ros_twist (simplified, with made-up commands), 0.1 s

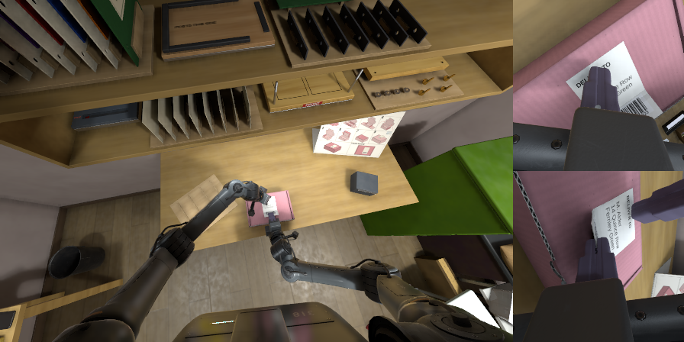R 314 -90 97, 75 6 -66, 66 5 75, 0. L 404 -73 100, 2 -37 -93, -58 -76 29, 0. Base. Head -5 69. Camera 216 -5 1007, 36 -3 -93, -9 -100 0

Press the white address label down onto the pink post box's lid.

right_twist: {linear: {x: 0.000, y: 0.000, z: 0.000}, angular: {x: 0.00, y: 0.00, z: 0.00}}
right_gripper: {position: 0.000}
left_twist: {linear: {x: -0.001, y: -0.002, z: -0.035}, angular: {x: 0.00, y: 0.00, z: 0.00}}
left_gripper: {position: 0.000}
cmd_vel: {linear: {x: 0.000, y: 0.000}, angular: {z: 0.00}}
head: {pan: 0.00, tilt: 0.00}
